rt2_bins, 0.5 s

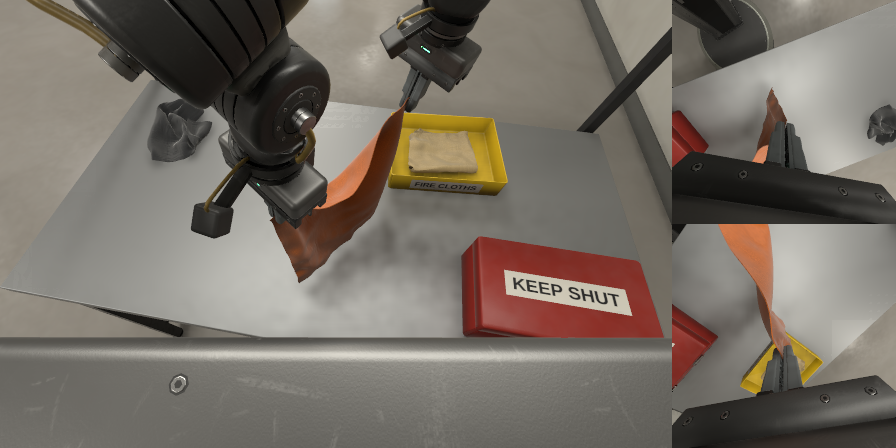R 537 -121 331, 11 12 -99, 67 73 16, 2. L 326 75 328, 10 11 -99, 67 73 15, 2. Base. Head 0 61. Camera 116 0 674, 48 0 -87, 0 -100 0

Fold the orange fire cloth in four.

0 124 128 126 126 129 130 254 123 125 128 127 130 130 255 128 128 128 128 128
